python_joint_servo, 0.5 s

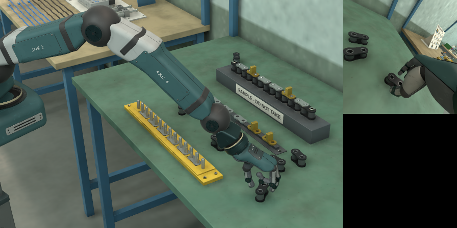R joints 61 63 73 7 11, 423 -615 36, 11 4 -99, 35 -94 0, 24, tips 15 20 124, 15 74 125, 6 43 74. Torso joints 743. Base. Camera -566 -1304 950, 60 62 -50, 70 -72 -5
arm.servo_j([1.067, 1.098, 1.266, 0.119, 0.186])
arm.gripper.move(0.024)
arm.move_thumb(0.015, 0.020, 0.124)
arm.move_index(0.015, 0.074, 0.125)
arm.move_middle(0.006, 0.043, 0.074)
torso.move(0.743)
base.move(0.000, 0.000, 0.000)

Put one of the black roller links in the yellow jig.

arm.servo_j([1.067, 1.108, 1.257, 0.118, 0.185])
arm.gripper.move(0.013)
arm.move_thumb(0.015, 0.027, 0.124)
arm.move_index(0.016, 0.065, 0.125)
arm.move_middle(0.006, 0.044, 0.075)
